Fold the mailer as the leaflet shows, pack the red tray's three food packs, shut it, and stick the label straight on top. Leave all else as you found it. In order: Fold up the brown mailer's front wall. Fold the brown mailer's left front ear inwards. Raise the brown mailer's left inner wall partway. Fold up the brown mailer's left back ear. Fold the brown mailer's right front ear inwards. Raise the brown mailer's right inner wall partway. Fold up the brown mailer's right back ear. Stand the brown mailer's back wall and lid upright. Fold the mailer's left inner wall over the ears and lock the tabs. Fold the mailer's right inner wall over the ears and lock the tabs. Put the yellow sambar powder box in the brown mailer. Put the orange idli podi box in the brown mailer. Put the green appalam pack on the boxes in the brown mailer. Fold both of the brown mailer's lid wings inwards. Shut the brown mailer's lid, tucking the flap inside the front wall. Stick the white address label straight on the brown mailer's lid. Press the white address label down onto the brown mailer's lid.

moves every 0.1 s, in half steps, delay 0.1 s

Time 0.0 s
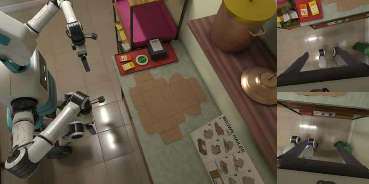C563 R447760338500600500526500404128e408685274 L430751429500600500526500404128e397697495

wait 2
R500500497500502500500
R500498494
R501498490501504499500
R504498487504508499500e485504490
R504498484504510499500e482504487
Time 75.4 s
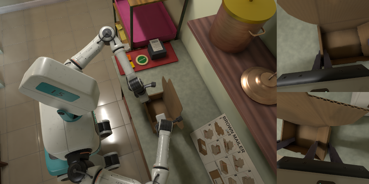C563 R545791343507595531532527409045e522711252 L526798388533594510530500405008e466709441

R490532493478504472500
R490536493482504476465
R494524494489502486500
R499510496496500496460
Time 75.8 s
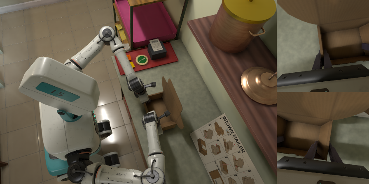C563 R542798341531594512531502405045e523707263 L526798388533594510530500405008e466709441

R503500494500500500460
R503502492500500500490
R500502494497498500490
R500500494497498500493
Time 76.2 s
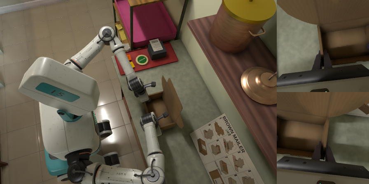C563 R542799339533594511530501405014e523707262 L526798389533594511530501405008e466709441

R500500492497498500493
R503500492500500500474
R503502494500500500500
hold
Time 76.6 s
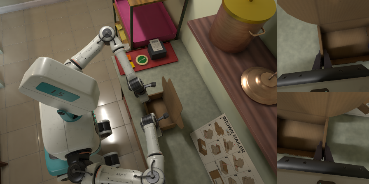C563 R543799338532594511530501405008e523707261 L526798389533594510530500405008e466709441

hold
R500500500500498500500
hold
hold
L500500500500500500516
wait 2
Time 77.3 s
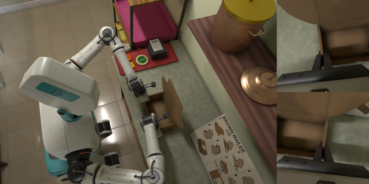C563 R543799338533594510531500405008e523707261 L526798388533594510530500405008e466709441

hold
hold
hold
L499480499
L494444497
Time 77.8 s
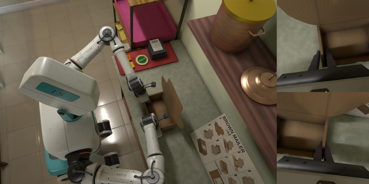C563 R543799338532594511531500405008e523707261 L526798388533594510530500405024e466709441

L492416494
L492408494
L502418484497500503476e490460493
L519438465490502504500e506472483
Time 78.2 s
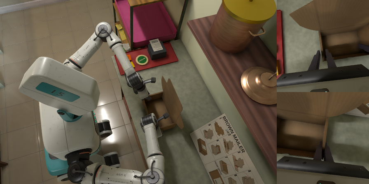C563 R543799338532594511531500405008e523707261 L525785388533594510530500405024e462702442

L537462444484502504500
L547486431482502504500
L554500427483502503500
L556502425483504503500
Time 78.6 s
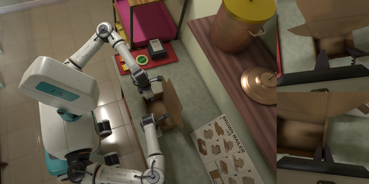C563 R543799338532594511531500405008e523707261 L532773377530595500529491405000e467699436

L556502425483504503500
L556502425482502501500
L556502425482502501500
L556502425483502503500
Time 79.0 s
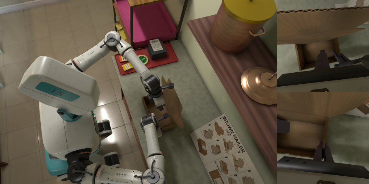C563 R543799338532594511531500405008e523707261 L544774360527595487528480406000e477705426

L554512430483504503500
L550530440482504501500
L538540459486502500500e520536469
L519538482e509520486
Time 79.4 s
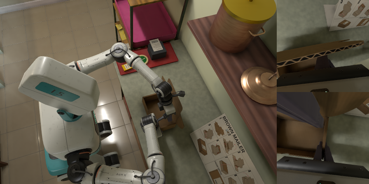C563 R543799338532594511531500405008e523707261 L555777345524594474526468409000e484713414

L503524497
L500514503
hold
L500514503501500501500
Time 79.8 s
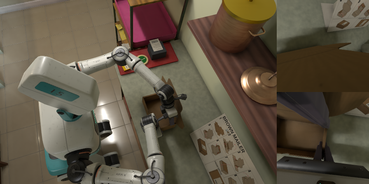C563 R543799338532594511531500405008e523707261 L558781343524593471526465410000e485715412

hold
hold
L499526507
L497538511
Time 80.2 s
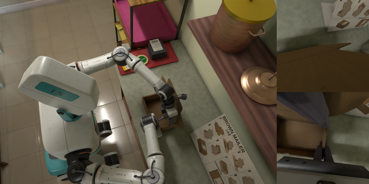C563 R543799338532594511531500405008e523707261 L558781343524593471526465410000e486715412

L496544516
R500500500500500500510 L496548516
R500500500500500500507
hold
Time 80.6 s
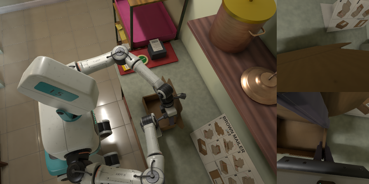C563 R543799338533594510531500405008e523707261 L558781343525591468525462411000e485716414

hold
hold
L496544513
L496546513
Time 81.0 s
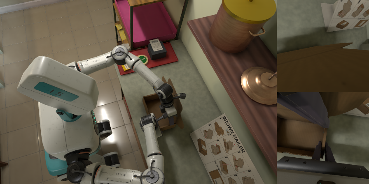C563 R542798338533594510531500405015e523706261 L558781343525591468525462411000e485716414

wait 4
R504504501
R506506500
R506506500
hold
hold
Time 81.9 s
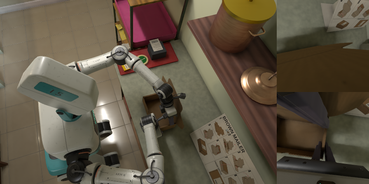C563 R543799338533594511531500405015e523707261 L558781343526591468525462411000e485716414

R504504501500500500509 L486508517
L472472522
L443454525
R501500499500500500500 L425454532
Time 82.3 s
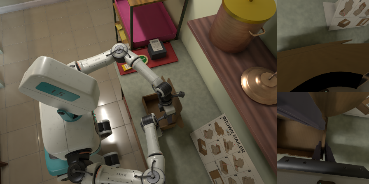C563 R543799338533594511531500405015e523707261 L553778346524593471526465410000e484714416

R497480500 L427480557
R494458500 L440496582
R493446499 L446502593e439496580
R493446499 L448504596500500503500
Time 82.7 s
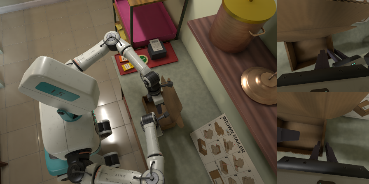C563 R542793337533594511531500405024e522704260 L539774359525593472526465410000e474709432

R493448496 L450504594503498506500
R494448497e486468491 L450504594508496509540
R494450491 L450504594510496510540
R496452484500500500510 L450504594510496510540
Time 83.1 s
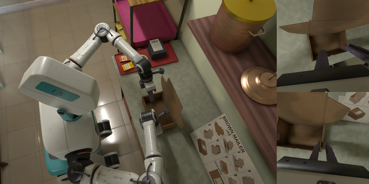C563 R541782337533594511531500405024e520698257 L529774377522594474528468409000e460710447

R502462470 L450506594510496510540
R506470460499504501500 L448506593510496510540e442500532
R507476453501520504500 L448508593510496510540e443500528
R509480452503538509500 L447512592510496510500e442506526
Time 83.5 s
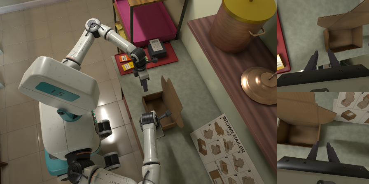C563 R541773330532594510529500404034e516695250 L517775400516597482533477408051e446711455

R512482449507556513500 L448520590510496510500
R514480452507568516500 L447522589510496510500
R519476456507572516500 L447524589510496510500
R523472463507574516500e493488496 L447524589511496509500
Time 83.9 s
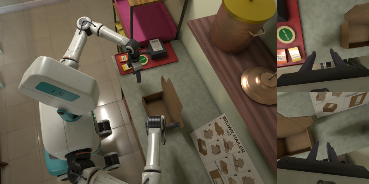C563 R544768319525597502485506401034e514694244 L505779420510599489537486408063e433714461

R527470465508574517500e494488500 L447522589511496509500
R529470466508572517500e496492501 L448520587510496510500
R530470468507572516500 L453520580510494510500
R531470469507574516500 L458518569508496509500
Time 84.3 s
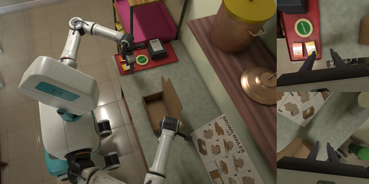C563 R550761312512599498434506425034e513693244 L494784439503600496541495409063e421718464

R528474472507574516500 L467514552506498506500
R524478476507568516500 L479510535
R519482482504542507500 L490506518
R513488487501514501500 L497502506
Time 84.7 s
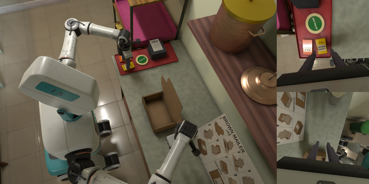C563 R556756306500600500405500468034e513693245 L487787449500600499542499409063e414720465

R507494493
hold
R500500500
hold
hold
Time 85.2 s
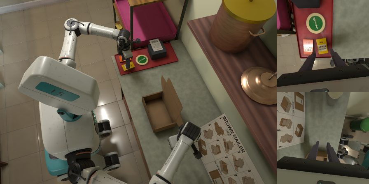C563 R557755305500600500405500470034e513693244 L487787450500600499542499409063e413721465

hold
R499500501 L499498499
R497498500
L499498499
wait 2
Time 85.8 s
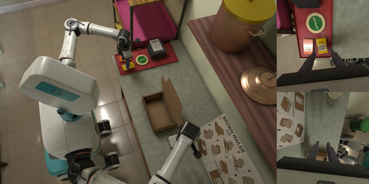C563 R557754305500600500405500470034e513692244 L487786449500600499542499409063e413721465

hold
L501524499
L501548499
L499552499
L500540500
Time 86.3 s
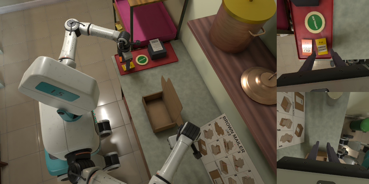C563 R557754305500600500405500470034e513693244 L487790449500600499542499409063e414722465

L500522500e504494499
Le500496500
hold
L500500500500498500497
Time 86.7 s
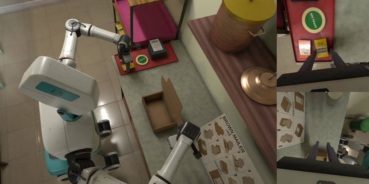C563 R557754305500600500405500470034e513692244 L487797449500600499542499409063e414722465

L500500500
hold
hold
L500500500500500500497
